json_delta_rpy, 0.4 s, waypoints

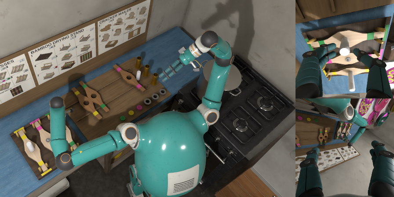R 181 37 636, 0 67 -75, -64 58 51, 126, tips 0 -75 146, 12 74 147, -12 74 147. L 314 543 126, 2 3 -100, -99 -15 -2, 42, tips 0 30 145, 12 -29 146, -12 -30 146. Base. Camera -487 497 1600, 48 -28 -83, -32 -94 13

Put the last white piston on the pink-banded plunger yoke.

{"right": {"position": {"x": 0.2, "y": -0.1, "z": 0.0}, "index": {"index_x": 0.0, "index_y": -0.1, "index_z": 0.0}, "middle": {"middle_x": 0.0, "middle_y": -0.1, "middle_z": 0.0}}, "left": {"position": {"x": 27.2, "y": -53.9, "z": 27.4}, "rotation": {"roll": -0.6, "pitch": -0.1, "yaw": 17.2}, "grip": 0.34, "thumb": {"thumb_x": 0.0, "thumb_y": 0.0, "thumb_z": 0.2}, "index": {"index_x": 0.0, "index_y": -1.0, "index_z": 0.4}, "middle": {"middle_x": 0.0, "middle_y": 0.2, "middle_z": 0.3}}}
